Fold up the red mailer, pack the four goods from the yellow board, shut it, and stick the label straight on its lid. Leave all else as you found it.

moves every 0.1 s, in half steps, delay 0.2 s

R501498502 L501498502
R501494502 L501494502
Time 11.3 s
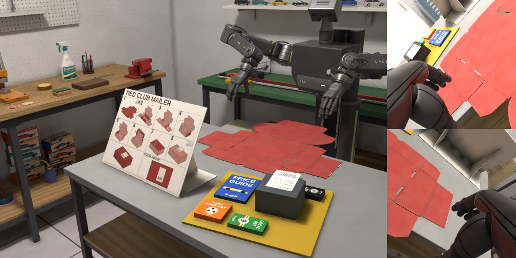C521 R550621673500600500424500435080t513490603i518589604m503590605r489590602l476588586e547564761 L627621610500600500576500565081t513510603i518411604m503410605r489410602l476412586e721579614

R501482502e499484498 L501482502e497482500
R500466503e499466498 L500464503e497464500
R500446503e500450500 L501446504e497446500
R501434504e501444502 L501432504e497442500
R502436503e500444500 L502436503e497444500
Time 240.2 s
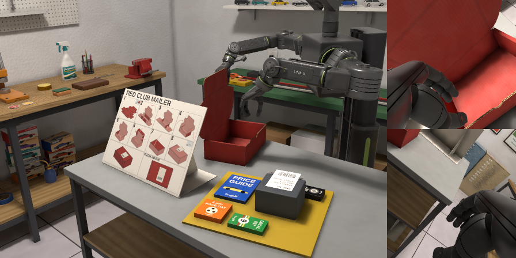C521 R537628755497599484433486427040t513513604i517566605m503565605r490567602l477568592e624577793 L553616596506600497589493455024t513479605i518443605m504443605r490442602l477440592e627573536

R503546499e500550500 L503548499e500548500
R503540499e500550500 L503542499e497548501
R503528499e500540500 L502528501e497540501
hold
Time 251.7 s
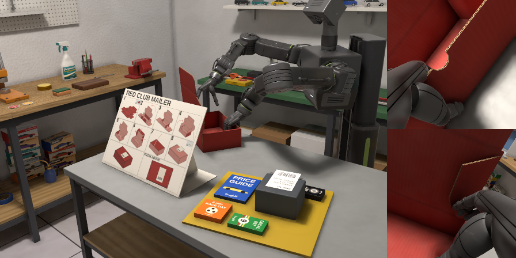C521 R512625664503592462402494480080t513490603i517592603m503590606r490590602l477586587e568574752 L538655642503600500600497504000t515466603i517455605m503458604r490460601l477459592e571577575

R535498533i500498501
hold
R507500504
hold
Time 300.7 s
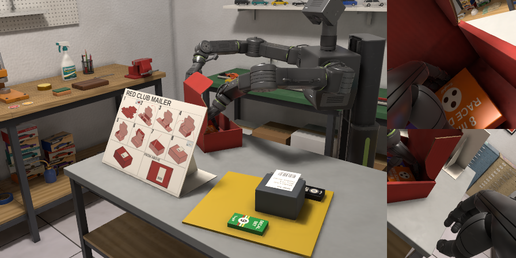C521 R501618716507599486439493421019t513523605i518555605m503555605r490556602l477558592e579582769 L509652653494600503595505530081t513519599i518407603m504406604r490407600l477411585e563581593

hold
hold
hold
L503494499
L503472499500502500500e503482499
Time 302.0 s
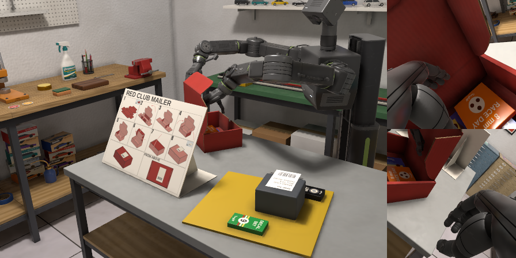C521 R501618716507599486439493421019t513523605i518555605m503555605r490556602l477558592e579582769 L515630649493599516599504515081t513515601i518406602m504406603r490406600l476407583e571570577

L537496440
hold
hold
hold
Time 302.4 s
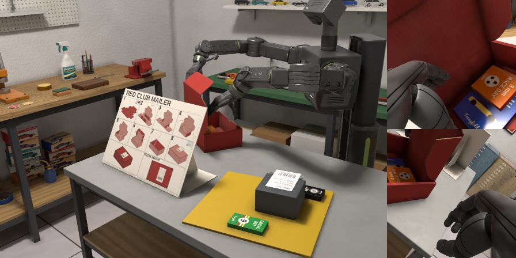C521 R501618715507599486439493421019t513523605i518555605m503555605r490556602l477558592e579582769 L525626631495596526600503505081t513515601i518406602m504406603r490406600l476407583e587572556

hold
L532496446505504498500t500495503i499507503m500506502r500505502l500507505
L557494396511508496500t500490504i499512503m500511502r500511502
L578494354513506493500t500488504i500512503m500512502r500512502
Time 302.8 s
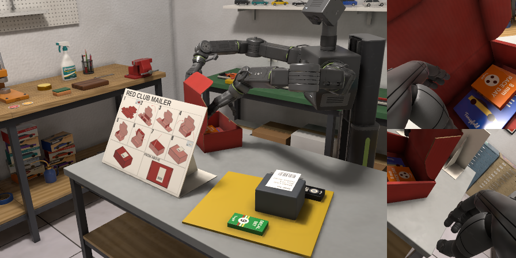C521 R501618715507599486439493421019t513523605i518555605m503555605r490556602l477558592e579582769 L525626631496597526600502505081t513515601i518406602m504406603r490406600l476408583e588572555

L585494341510498489500t500496502i500502501m500501501r500505501l500503502
L585494341504486484500t500489503i500503502m500500501r500503500l500504502
L580492346497474479500t500502500i500502500m500503500r500502500l500501500
L579492347489462472500t500498500m500504500l500503501
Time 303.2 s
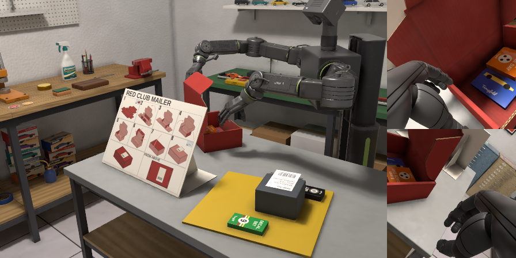C521 R501618715507599486439493421019t513523605i518555605m503555605r490556602l477558592e579582769 L537625608500595532600499504078t513506605i518416606m504415606r490417602l476415587e609580541

L578490351486454470500t499500499m500503500l500498499
L566492374486458475500t500493501i500501500l500501501
L554494402488466480500t500482501i500508501m500504500
L542498425489474486500t500499500i500500499m500500499l500498499
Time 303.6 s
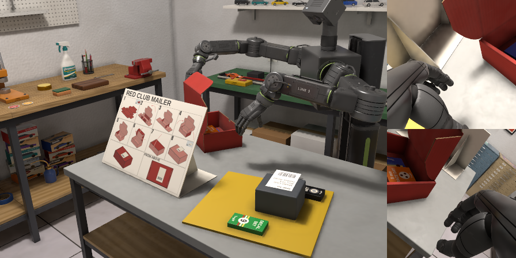C521 R501618715507599486439493421019t513523605i518555605m503555605r490556602l477558592e579582769 L550624582507596529596485525071t513502605i518419606m504418606r490419602l476416588e632589535

Re499498497 L536498433490476488500t500493500i500504500m500502499l500501500e533498501
Re499496497 L541498429489474490500t500510498i500495499m500499500e544482502
Re499494497 L559500402487466491500l500502501e571470507
Re496506498 L577500378485458495500t500508499e597464517
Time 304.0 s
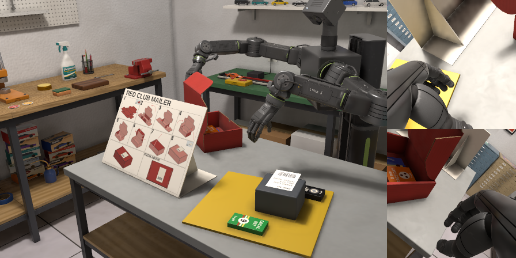C521 R501618715507599486439493421019t513523605i518555605m503555605r490556602l477558592e579582769 L556624570510596525590480539061t513495606i518423606m504420605r490419602l476416588e640593535

L593502361482452500500e622452528
L600504356480452508500e630432543
L603508357478452512500e625426554
L604510360478454516500
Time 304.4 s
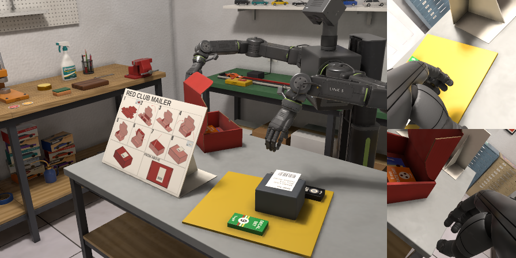C521 R501618715507599486439493421019t513523605i518555605m503555605r490556602l477558592e579582769 L567624551508598521578481560070t513502605i518419605m504419605r490419602l477419589e656588538

L600518369478456516500
L587538385482462513500
L560578421488474510500
L533610456493486505500
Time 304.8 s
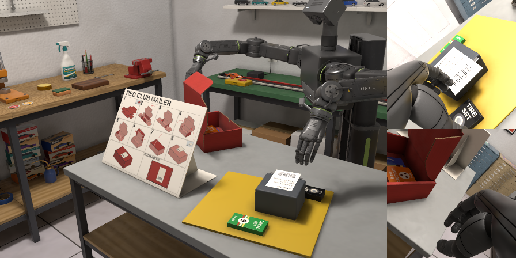C521 R501618715507599486439493421019t513523605i518555605m503555605r490556602l477558592e579582769 L585627524495600508558496582070t513502605i518419605m504419606r490419602l477419589e676578547

L514618485e492530489
L505602498e485532486
L503564504
hold
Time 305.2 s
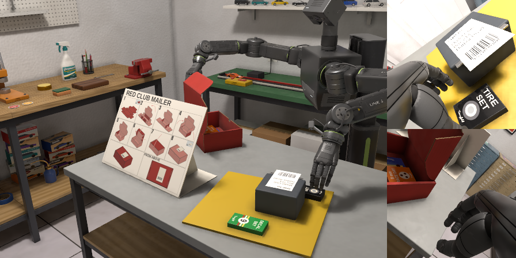C521 R501618715507599486439493421019t513523605i518555605m503555605r490556602l477558592e579582769 L591643516491600503550502586070t513502605i518419605m504419606r490419602l477419589e679579549

hold
hold
hold
hold
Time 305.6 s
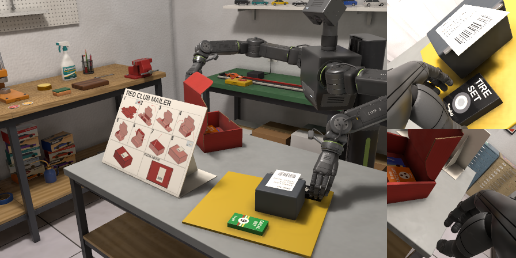C521 R501618715507599486439493421019t513523605i518555605m503555605r490556602l477558592e579583769 L591649516491600503550502586070t513502605i518419605m504419606r490419602l477419589e678582548

hold
hold
L501498503
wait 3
L500514500500502500500t500497500i500504500m500503500r500504500l500503501
L499530497500504500500t500491500i500510500m500509500r500509500l500509502
L499530497t500489500i500512500m500512500r500512500l500512502
Lt500489500i500512500m500512500r500512500l500512500
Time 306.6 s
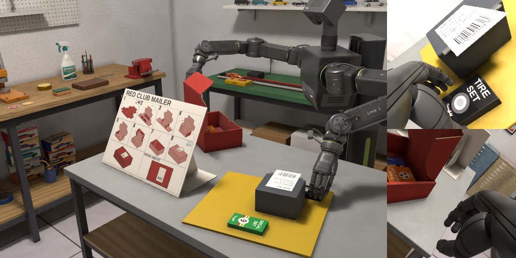C521 R501618715507599486439493421019t513523605i518555605m503555605r490556602l477558592e579583769 L591650516491600503551502586069t513501605i518420605m504420606r490420602l477420590e678582548

L502504501t500490500i500512500m500512500r500512500l500508499
Lt500502500i500503500m499512500r500512500l500508499
Lt500501500m499503500r500500499l500501500
Lt500488499i500504499m500499499r500501500
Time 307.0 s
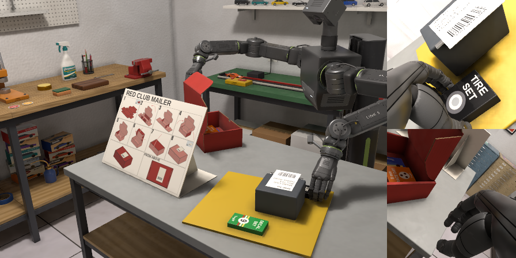C521 R501618715507599486439493421019t513523605i518555605m503555605r490556602l477558592e579582769 L591653516491600503552502585048t513492605i518432605m504431605r490432602l477434592e677583547

Lt500474496i500509498m500499499r500501500
Lt501468494i500513498m500502499r500503500
L503494499t501472495m500505499r500505499
L503484499t501471494i499517497m500508499l500503500
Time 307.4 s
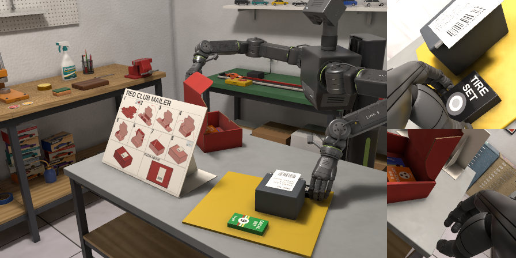C521 R501618715507599486439493421019t513523605i518555605m503555605r490556602l477558592e579583769 L591653516491600503552502585047t513494605i518435605m503435605r490435602l477437592e677583547

L502462501t500472494
L502440501
L502416501i500517497
L501406503e518482513
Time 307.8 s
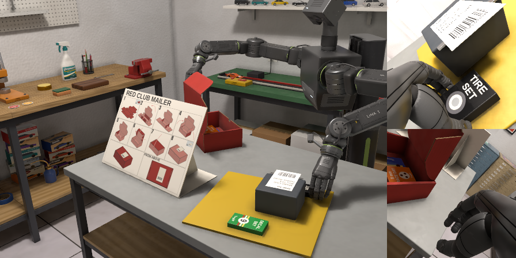C521 R501618715507599486439493421019t513523605i518555605m503555605r490556602l477558592e579583769 L591651516491600504552502585044t514491605i517434605m503434605r489435602l477439592e677582547

L501428503e511486510
L501460503e504494504
Le502498501
hold
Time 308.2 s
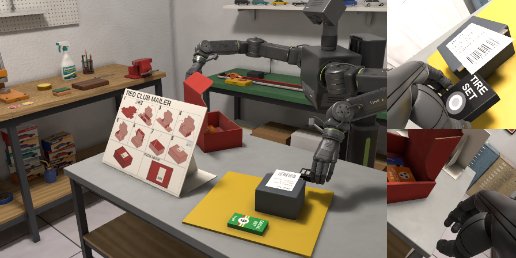C521 R501618715507599486439493421019t513523605i518555605m503555605r490556602l477558592e579582769 L591637516491600503552502586044t513491605i517434605m503435605r489435602l477439592e680579550

hold
hold
L506500510
L512502520t499471494m501507499
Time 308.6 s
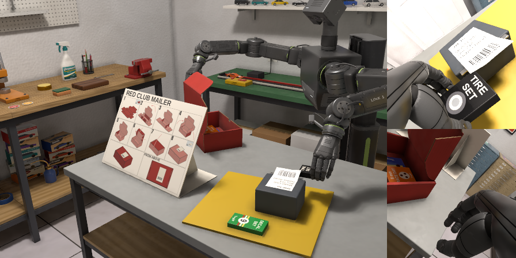C521 R501618715507599486439493421019t513523605i518555605m503555605r490556602l477558592e579582769 L591636516491600503552502585044t513491605i517434605m503435605r489435602l477439592e680579550

L518500531
L519496534
L515496528
hold
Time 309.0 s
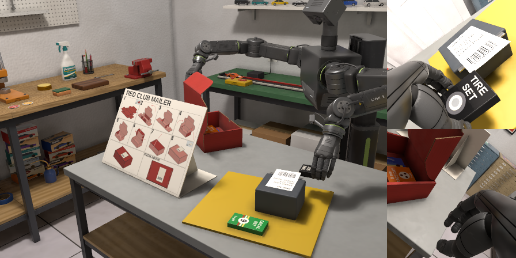C521 R501618715507599486439493421019t513523605i518555605m503555605r490556602l477558592e579582769 L592636519491600503552502586044t512491605i517435605m503434605r489435602l477439592e682578551

hold
hold
L502498501
hold
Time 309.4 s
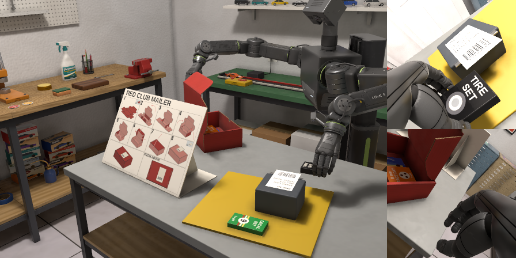C521 R501618715507599486439493421019t513523605i518555605m503555605r490556602l477558592e579582769 L594636522491600503552502586044t512491605i517435605m503434605r489435602l477439592e684578552

L494484512
L480458535
L460442561504506497500
L443440581507516495500
L426454597513530488500e433500455
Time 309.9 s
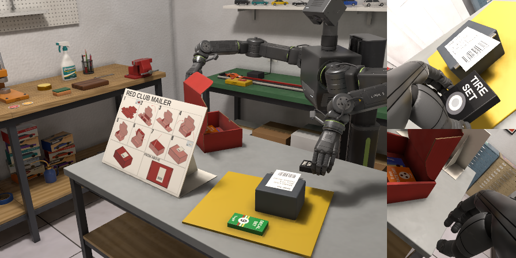C521 R501618715507599486439493421019t513523605i518555605m503555605r490556602l477558592e579582769 L593635523491600503552502586044t512491605i517435605m503434605r489435602l477439592e683577552

L411468610517542484500e406492446
L402480619520550483500e384482446
L399486624522552484500e370482450
L401492629522554488500e368506456
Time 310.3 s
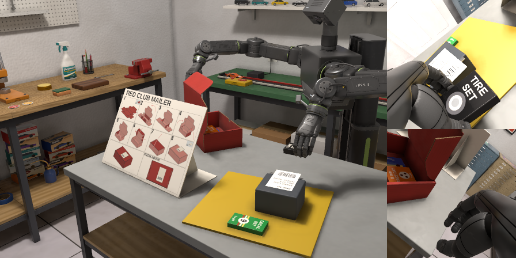C521 R501618715507599486439493421019t513523605i518555605m503555605r490556602l477558592e579582769 L581625539498600510563494578044t512491605i517435605m503434605r489435602l477439592e673576546

L406494632521554495500e372538460
L410496634521554504500
L416498635521554513500
L420502637520554522500
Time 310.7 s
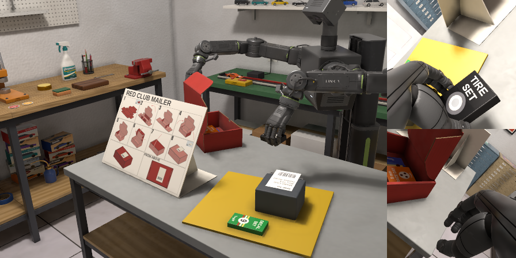C521 R501618715507599486439493421019t513523605i518555605m503555605r490556602l477558592e579582769 L565624560511598519582480554044t512491605i517435605m503434606r489435602l477439592e652576538

L424506641520556526500
L426506642519552530500
L424508641515546528500
L421512639510534525500e372572532
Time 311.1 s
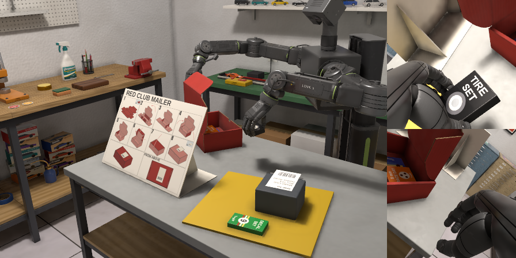C521 R501618715507599486439493421019t513523605i518555605m503555605r490556602l477558592e579582769 L553624580510596526595482527044t512491605i517435605m503434606r489435602l477439592e633587535

L415514637501518521500e357572549
L411518632493500514500e341552572
L409524627482482509500t502471494e334526589
L416532612478472504500e346496597
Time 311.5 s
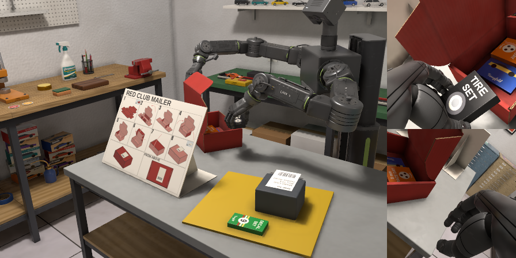C521 R501618715507599486439493421019t513523605i518555605m503555605r490556602l477558592e579582769 L539626603504595531600495502044t512491605i517435605m503434606r489435602l477439592e612599540

L429542592476468503500e373482593
L449556562479470503500e407476578
L468570533481474502500e439486559
L485576512484478501500e460488540
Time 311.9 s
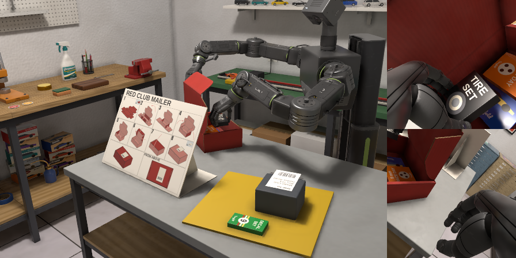C521 R501618715507599486439493421019t513523605i518555605m503555605r490556602l477558592e579582769 L523631625498598521599499513044t513491605i517435605m503434606r489435602l477439592e587601555

L494576504487484500500e475496528
L498566499491488500500e479494523
L498552499e489498512
L501536498e495500506
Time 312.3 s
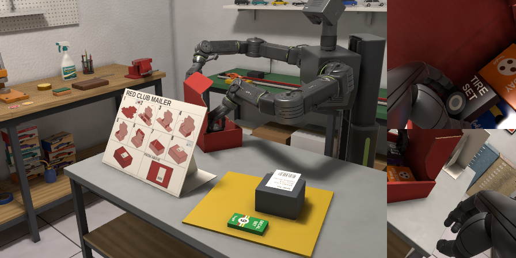C521 R501618716507599486439493421019t513523605i518555605m503555605r490556602l477558592e579582769 L519644629496599511597501526044t513491605i517435605m503434606r489435602l477439592e578599563

Le495498506
hold
hold
hold
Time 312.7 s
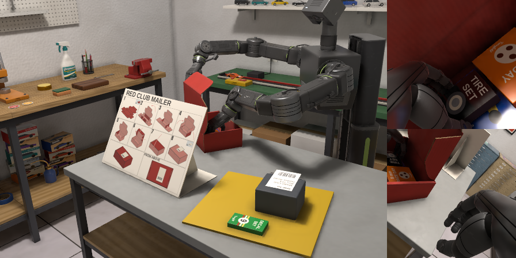C521 R501618716507599486439493421019t513523605i518555605m503555605r490556602l477558592e579582769 L518651629496600509596501529044t513491605i517435605m503434606r489435602l477439592e577598564

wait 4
L504500497
hold
hold
hold
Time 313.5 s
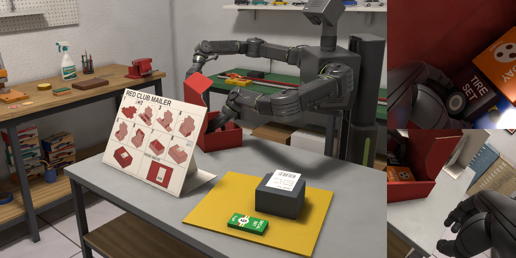C521 R501618715507599486439493421019t513523605i518555605m503555605r490556602l477558592e579583769 L518651629496600508596501529044t513491605i517435605m503434606r489435602l477439592e577598564

hold
Lt500485498i500508499m500504499r500503499
Lt499500500i500501500m500501500r500501500
Lt500501500i500499500m500499500r500499500l500499500
Lt500501500i500498500m500498500r500498500l500498500
Lt500501500i500497500m500497500r500497500l500497500
Lt500501500i500497500m500497500r500497500l500496500
Lt500506500i500492500m500492500r500491500l500488500
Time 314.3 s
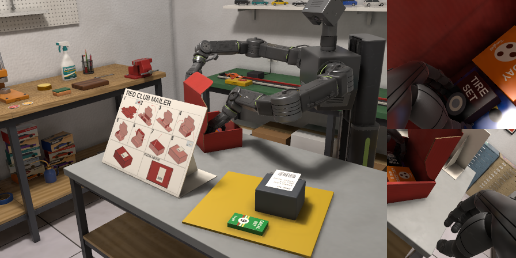C521 R501618715507599486439493421019t513523605i518555605m503555605r490556602l477558592e579583769 L518651629496600509596501529049t513494605i517433606m503433606r489434602l477439592e577598564

Lt500510500i500488500m500487500r500486500l499482497
Li500488500m500488500r500487500l499484496
hold
Lt500501500
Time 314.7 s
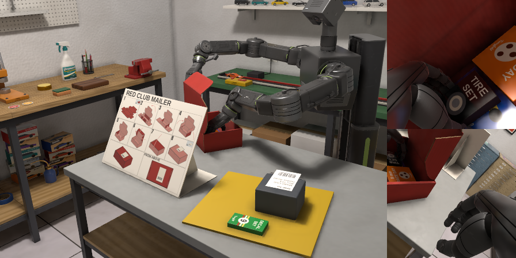C521 R501618715507599486439493421019t513523605i518555605m503555605r490556602l477558592e579583769 L518651629496600508596501529062t513500605i517425606m503425606r489424603l477426592e577598564

hold
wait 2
L503482499
L503454499502502501500e500460496
L509416500508510502500e510434480
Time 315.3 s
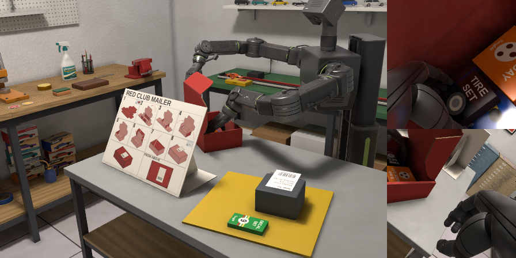C521 R501618715507599486439493421019t513523605i518555605m503555605r490556602l477558592e579583769 L518651629496600508596501529074t512504605i517417606m503418606r489417602l476417588e577598564

Re497498496 L521382499516522504500e531428462
L544378484526538502500e568446431
L572396456533554497500
L587428416531548491500
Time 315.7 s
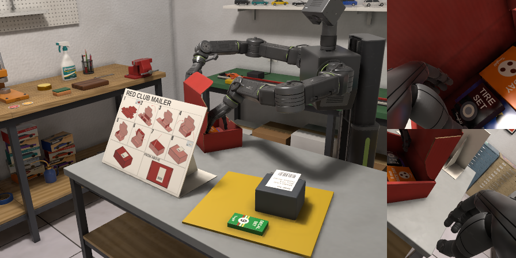C521 R501618716507599486439493421019t513523605i518555605m503555605r490556602l477558592e579582769 L519640629495599512597501524074t512504605i517417606m503418606r489417602l476417588e579590561

L588456379522524488500
L579474356508492488500
L569486342497466487500
L562492337489450486500
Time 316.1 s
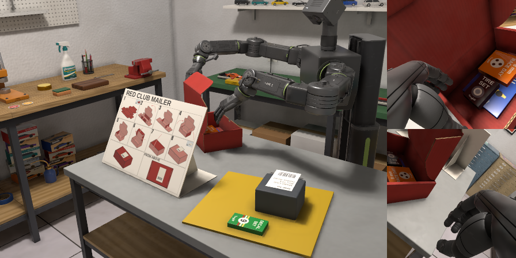C521 R501618715507599486439493421019t513523605i518555605m503555605r490556602l477558592e579582769 L534625616504596529600496500074t512504605i517417606m503418606r489417602l476417588e600586545

L560494333487442487500
L558494332485440486500
L554494330485440486500
L547494331484442487500
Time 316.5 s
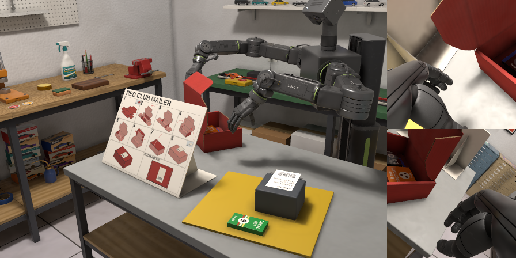C521 R501618715507599486439493421019t513523605i518555605m503555605r490556602l477558592e579582769 L542624592503596527597490523074t512504605i517417606m503418606r489417602l476417588e622588537

L535496329483444489500
L519498330484450492500
L503500329487456495500
L485504329487462498500
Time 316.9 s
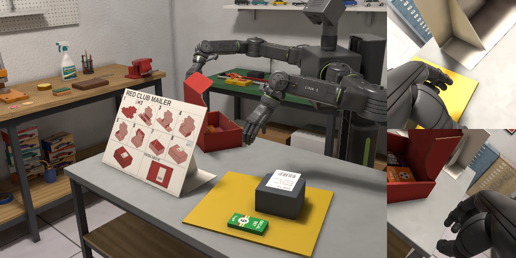C521 R501618715507599486439493421019t513523605i518555605m503555605r490556602l477558592e579582769 L550623563502598520583487554074t512504605i517417606m503418606r489417602l476417588e637589535

L469506330488466501500
L458508331489470504500
L453508331488472505500
L451508330487474507500
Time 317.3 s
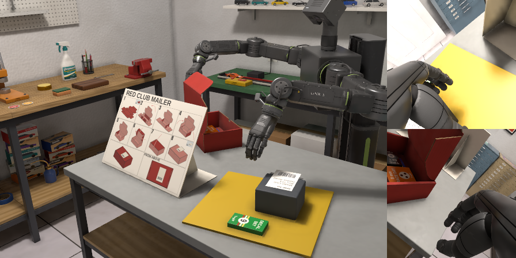C521 R501618715507599486439493421019t513523605i518555605m503555605r490556602l477558592e579582769 L547624531499599514566490574074t512504605i517417606m503418606r489417602l476417588e639589535

L451508330487472507500
L451512334487474507500
Re496500496 L452518341487474507500e392500519
L462546371490480506500
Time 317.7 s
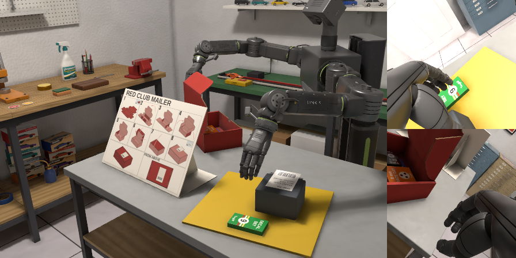C521 R501618715507599486439493421019t513523605i518555605m503555605r490556602l477558592e579582769 L538625503495599509554495584074t512504605i517417606m503418606r489417602l476417588e629589536

L476582414491486504500
L490608457492492503500
L499614484
L503588495
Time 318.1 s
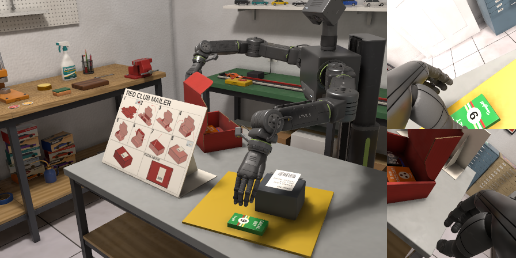C521 R501618715507599486439493421019t513523605i518555605m503555605r490556602l477558592e579582769 L531635483492600505546499589074t512504605i517417606m503418606r489417602l476417588e613590539

L504552500
hold
hold
hold
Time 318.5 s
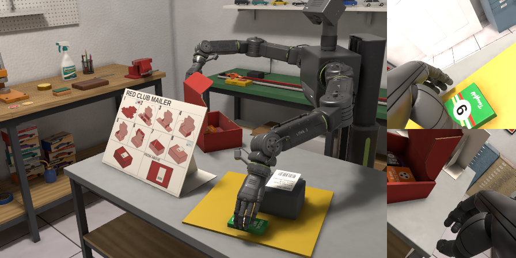C521 R501618715507599486439493421019t513523605i518555605m503555605r490556602l477558592e579582769 L531648481491600503545501590074t512504605i517417606m503418606r489417602l476417588e610595540

hold
hold
L501496503
L500496504
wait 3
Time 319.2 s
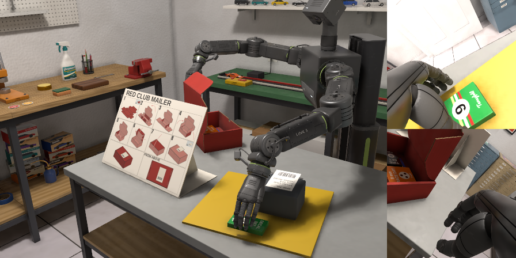C521 R501618715507599486439493421019t513523605i518555605m503555605r490556602l477558592e579582769 L531649481491600503544502590074t512504605i517417606m503418606r489417602l476417588e610595540

L501514503500502500500t500498500i500502500m500502500r500502500l500496498
L499528502500504500500t500493500i500507500m500508500r500508500l500499500
L499530502t500489500i500511500m500511500r500511500l500504502
Lt500490500i500510500m500511500r500511500
Lt500490500i500510500m500512500r500511500l501508504
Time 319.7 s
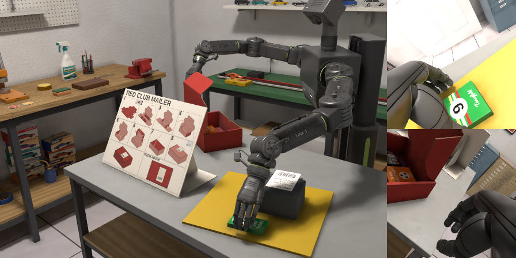C521 R501618715507599486439493421019t513523605i518555605m503555605r490556602l477558592e579582769 L531651481491600503545502589069t513502605i517420606m503420606r489420602l476414587e609596541

Lt500490500i500510500m500512500r500512500l501508503
Lt500497500i500500499m500500499r501500500l500510502
Lt500485499i500503500m500500499r501501499l500508500
Lt500473496i500508499m500502499r501502499
